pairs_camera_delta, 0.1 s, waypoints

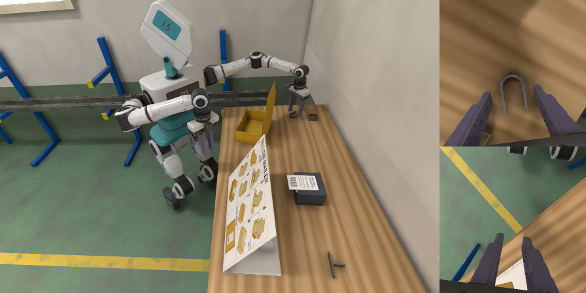R -57 12 1023, 7 75 65, 79 -44 42, 31. L 466 -215 1405, 7 75 65, -50 -54 68, 68. Base. Camera 820, -7 -75 -65

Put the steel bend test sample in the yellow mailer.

R: position x=-1 y=+0 z=+0 | L: position x=+1 y=+12 z=+12 rotation rx=+0.0 ry=-0.4 rz=-0.3 | base forward=+0 left=+0 turn_left=+0.0
